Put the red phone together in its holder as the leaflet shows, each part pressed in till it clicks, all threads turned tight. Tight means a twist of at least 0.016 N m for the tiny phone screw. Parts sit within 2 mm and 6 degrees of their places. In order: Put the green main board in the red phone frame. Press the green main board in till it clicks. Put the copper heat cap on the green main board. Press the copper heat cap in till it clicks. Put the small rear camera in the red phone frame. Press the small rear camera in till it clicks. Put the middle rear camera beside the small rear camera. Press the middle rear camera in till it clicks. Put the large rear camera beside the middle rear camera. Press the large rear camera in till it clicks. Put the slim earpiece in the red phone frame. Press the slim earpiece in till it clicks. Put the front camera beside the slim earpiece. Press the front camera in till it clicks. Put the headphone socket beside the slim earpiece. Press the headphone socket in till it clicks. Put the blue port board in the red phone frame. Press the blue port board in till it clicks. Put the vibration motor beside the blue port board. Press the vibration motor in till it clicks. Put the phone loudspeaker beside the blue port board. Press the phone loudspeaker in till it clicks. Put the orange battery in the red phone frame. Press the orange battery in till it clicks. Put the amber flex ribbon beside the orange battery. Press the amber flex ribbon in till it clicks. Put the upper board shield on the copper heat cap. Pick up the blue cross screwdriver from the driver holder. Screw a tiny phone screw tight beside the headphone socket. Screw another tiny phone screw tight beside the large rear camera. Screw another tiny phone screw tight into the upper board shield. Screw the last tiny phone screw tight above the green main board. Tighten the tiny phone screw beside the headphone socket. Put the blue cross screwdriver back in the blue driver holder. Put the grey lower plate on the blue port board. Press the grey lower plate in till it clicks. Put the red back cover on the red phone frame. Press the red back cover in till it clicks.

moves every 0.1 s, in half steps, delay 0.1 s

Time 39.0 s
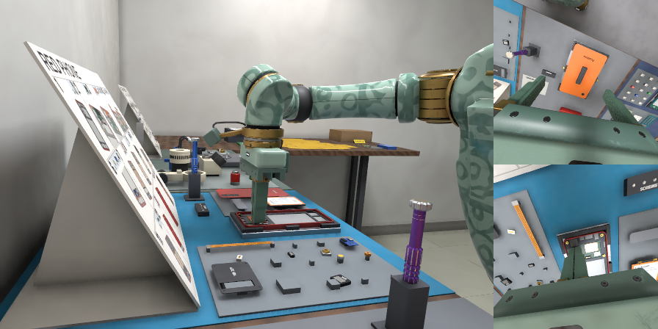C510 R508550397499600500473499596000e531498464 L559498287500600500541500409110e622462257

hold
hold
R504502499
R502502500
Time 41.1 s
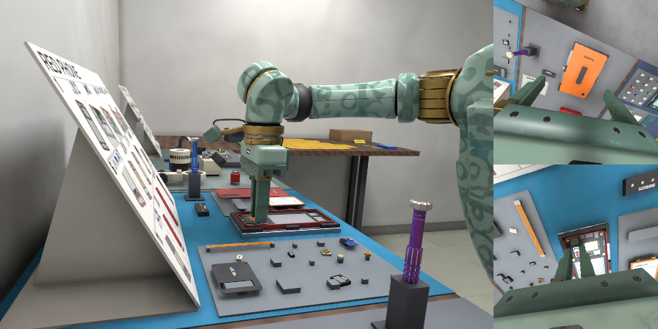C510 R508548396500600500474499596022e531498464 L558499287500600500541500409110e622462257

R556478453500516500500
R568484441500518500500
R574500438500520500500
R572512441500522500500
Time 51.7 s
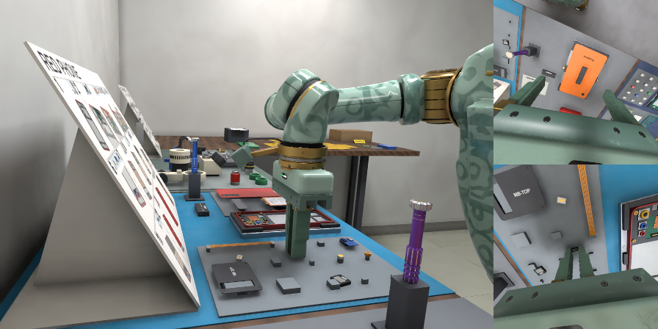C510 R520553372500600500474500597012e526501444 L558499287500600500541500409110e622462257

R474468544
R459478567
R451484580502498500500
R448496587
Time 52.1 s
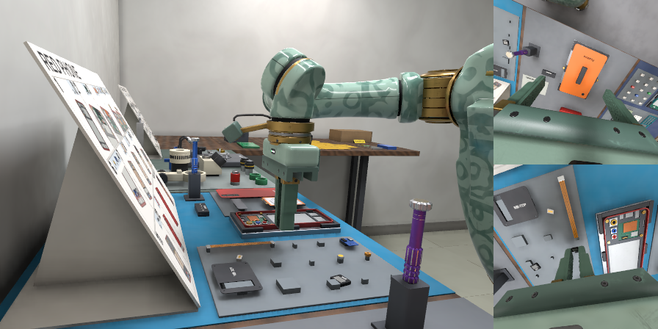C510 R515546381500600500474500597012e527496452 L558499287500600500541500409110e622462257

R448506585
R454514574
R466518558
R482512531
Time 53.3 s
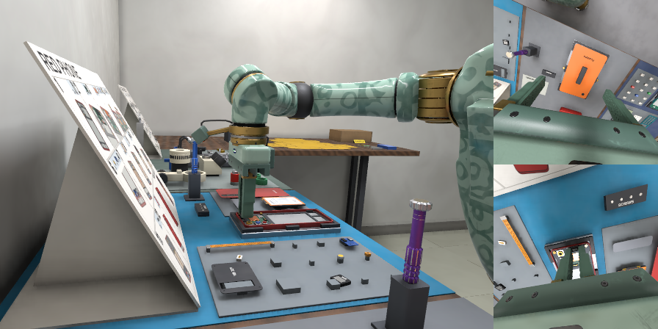C510 R502550403500600501474499596012e532496468 L558499287500600500541500409110e622462257

R500502500498498502504
R502500500500500500500
R502498502
hold
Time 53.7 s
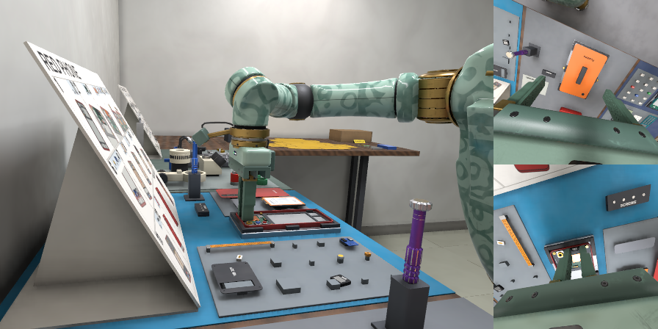C510 R502551403499600500473500596016e532497468 L558499287500600500541500409110e622462257

hold
hold
R500492500
R500488500
hold
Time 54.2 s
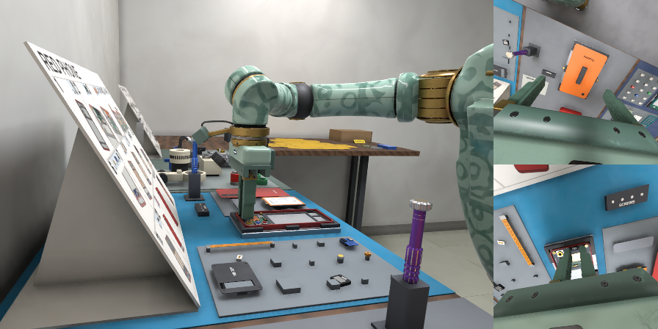C510 R502550403500600500473499596016e532496468 L558499287500600500541500409110e622462257

R500496500500500500484
hold
hold
hold
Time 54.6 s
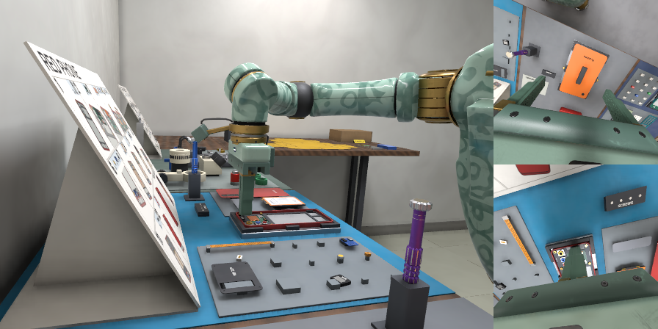C510 R502549403500600500473499596000e532496468 L558499287500600500541500409110e622462257

R502502500
R502518500
R504532501
R502526502
hold
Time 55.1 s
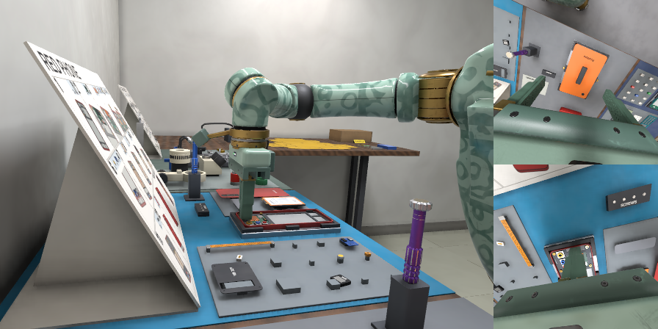C510 R502551403499600500473500596000e532497468 L559498287500600500541500409110e622461257

R502514502
R500502502
R500500502
hold
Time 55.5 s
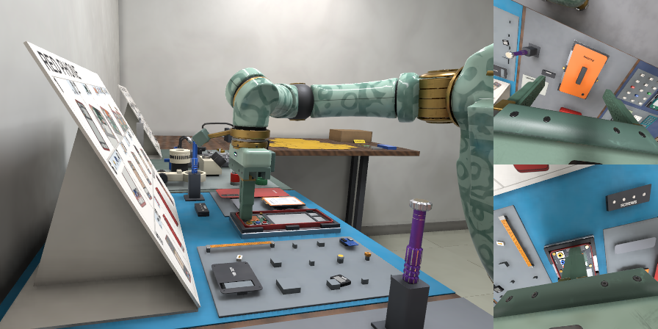C510 R502551403499600500473499596000e532497468 L559499287500600500541500409110e622462257

hold
hold
R502490500
R506480497500500500515
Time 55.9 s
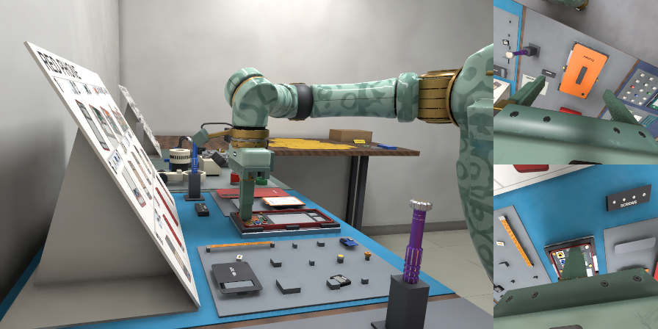C510 R502551403500600500473499596000e532497468 L559498287500600500541500409110e622462257

R526474484
R552476466500498500500
R577480448500496500500
R592484438500496500500
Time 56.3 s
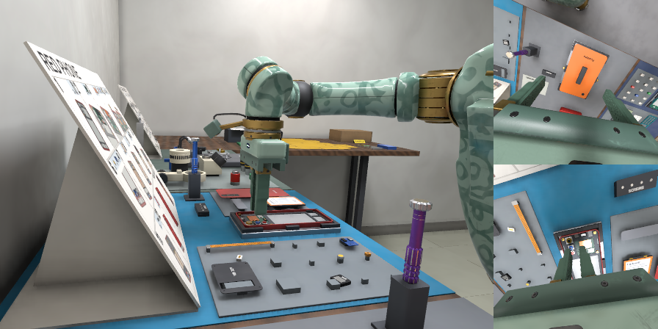C510 R510546397499600500472500596015e531495466 L559498287500600500541500409110e622461257

R599490433e482516446
R603498432500496498500
R603506432
R599514435500496500500
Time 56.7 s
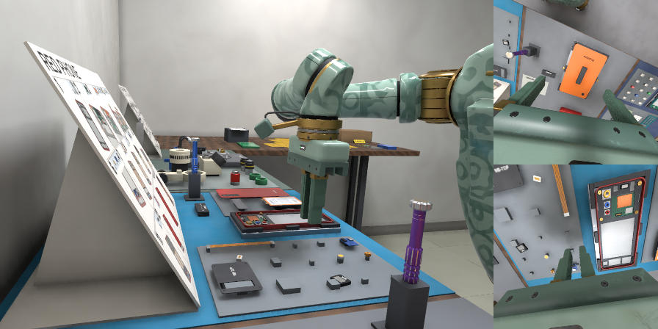C510 R531545383499600500469500595015e528498456 L558499287500600500541500409110e622461257

R585520445
R565520458500498498500
R537512476
hold
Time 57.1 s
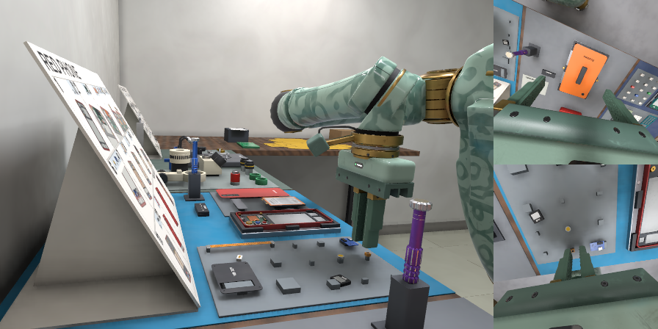C510 R547549371500600501468499595015e525502440 L559499287500600500541500409110e622461257

hold
hold
hold
R500506500500508500500
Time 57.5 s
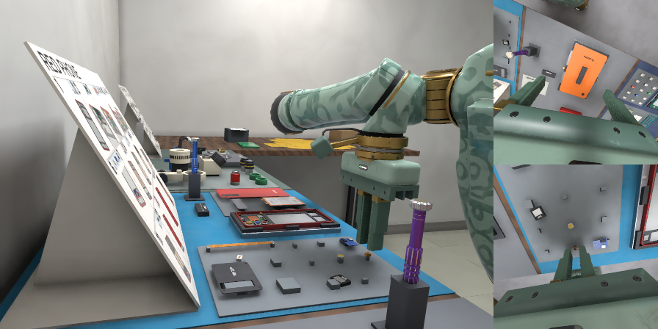C510 R547549371500600500468500595015e525503439 L558499287500600500541500409110e622461257

R502510500500516500500
R502512500
R502510500
R500508500
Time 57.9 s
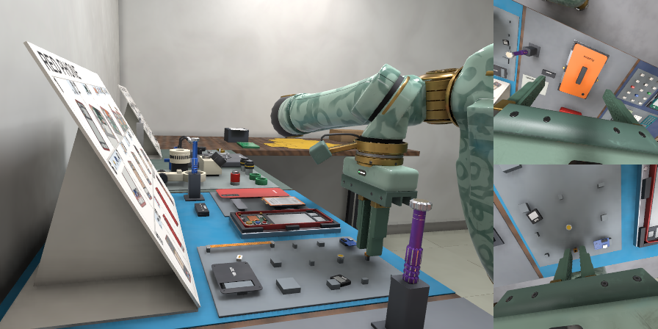C510 R547551371500600500475500597015e526505438 L559499287500600500541500409110e622462257

R500504500500500502497
hold
R500498500500500500497
hold
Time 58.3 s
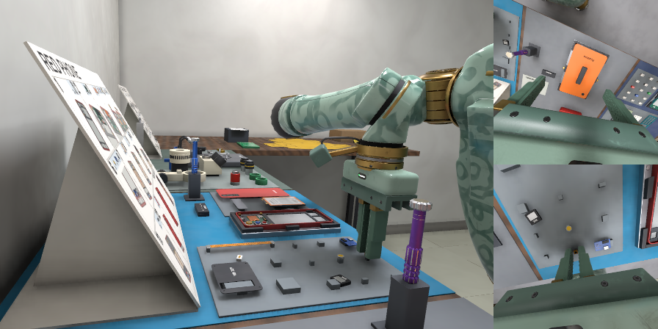C510 R547552371499600501475499597008e526505438 L559499287500600500541500409110e622462257

R502500502500500500497
R502500502
hold
hold
R500486500
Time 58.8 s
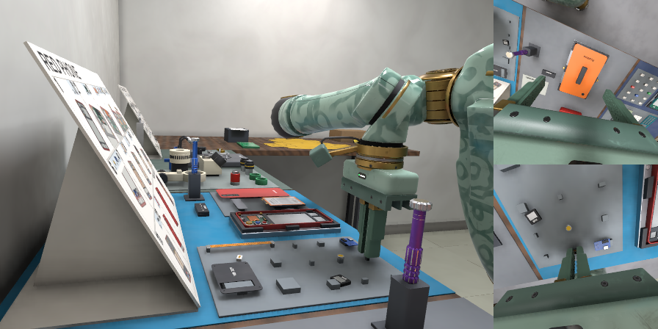C510 R547552371500600501475499597006e526505438 L559499287500600500541500409110e622462257

R496474503
R476470516
R450476532
R424480546
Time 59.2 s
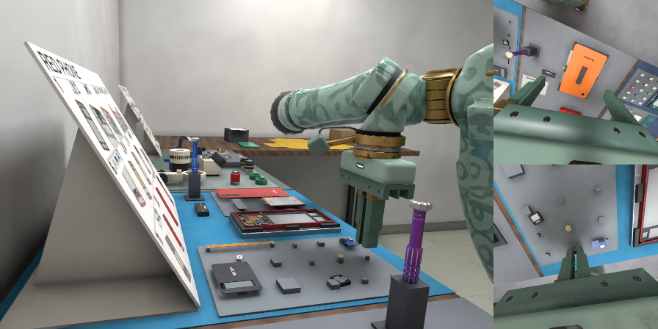C510 R545548372499600501475499597006e525502440 L559499286500600500541500409110e622462257

R407484556
R402490561500498500500
R400496561
R400504561
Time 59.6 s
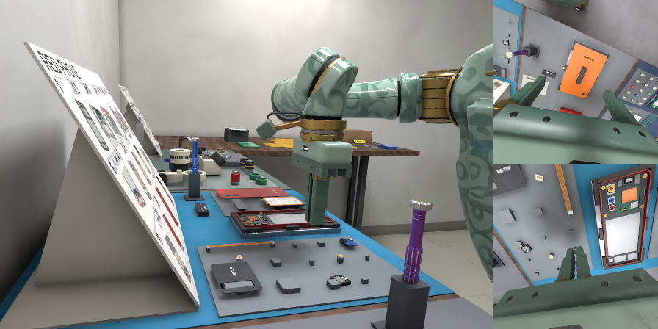C510 R526545384500600500474500597006e527497455 L559499287500600500541500409110e622462257

R402510559
R417514551500498502500
R437516540
R465510521
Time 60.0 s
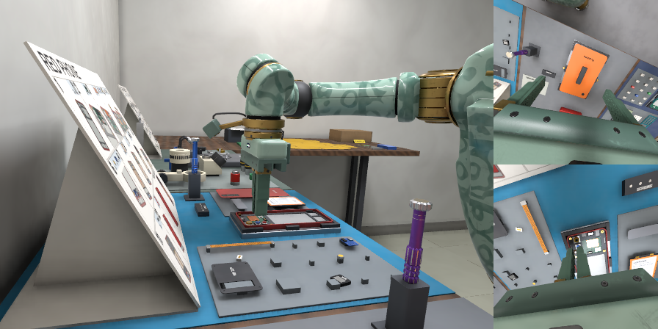C510 R506547397500600500473500596006e530496464 L558499287500600500541500409110e622462257

hold
hold
hold
R502500500
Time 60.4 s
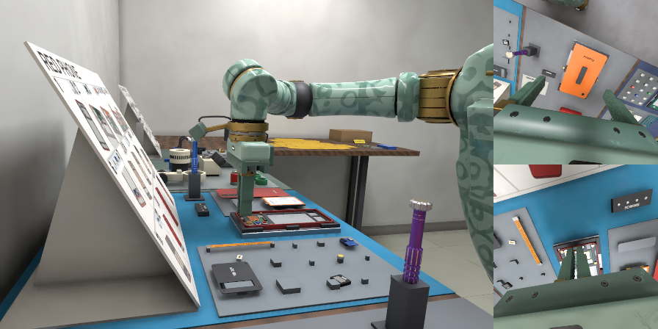C510 R501548399500600501473499596006e531496465 L559499287500600500541500409110e622462257

hold
R502500500
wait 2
R502504500
R502506500
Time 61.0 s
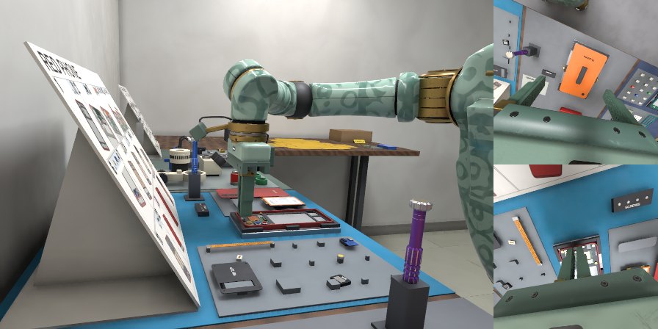C510 R502549399499600501473499596006e531496465 L558499287500600500541500409110e622462257

R502506500
R500506500
hold
R500500500500500500504
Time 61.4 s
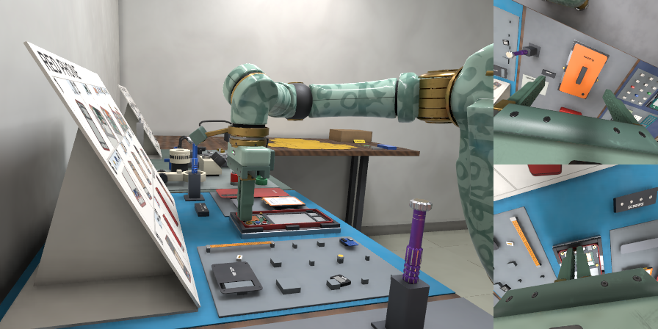C510 R502550399499600501473499596006e531497464 L559499287500600500541500409110e622462257

R502500500
hold
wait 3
R500496502
R502492502
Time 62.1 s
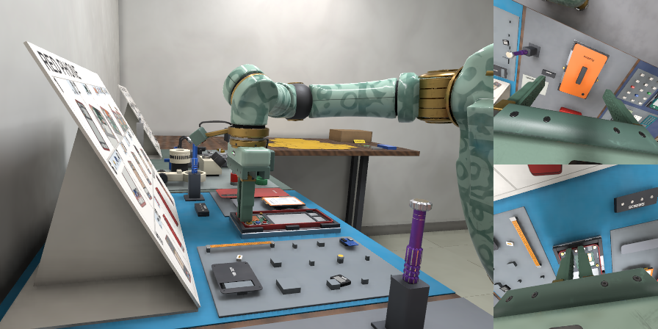C510 R502550399499600501473499596010e531497464 L559499287500600500541500409110e622462257

R507492503
R509496503498500500490
R507498503
hold
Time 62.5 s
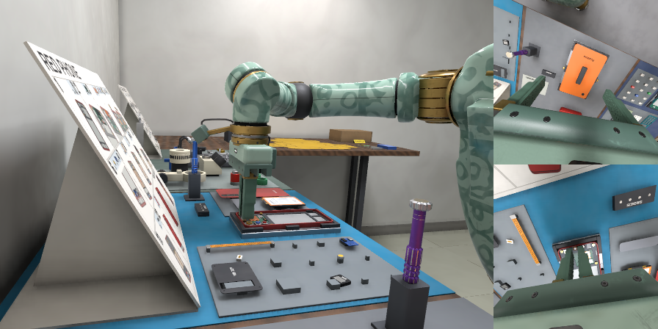C510 R503549400499600500473500596009e531497465 L559499287500600500541500409110e622462257

hold
R502502500
R502518500
R504530499
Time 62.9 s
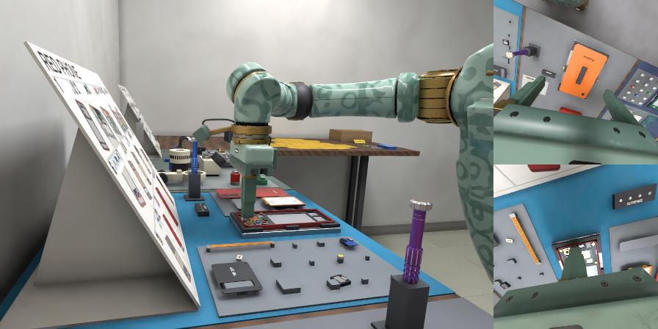C510 R503550400499600500473500596000e531497466 L559499287500600500541500409110e622462257

R504526501
R502526502502500498500
R502514502
R500504500
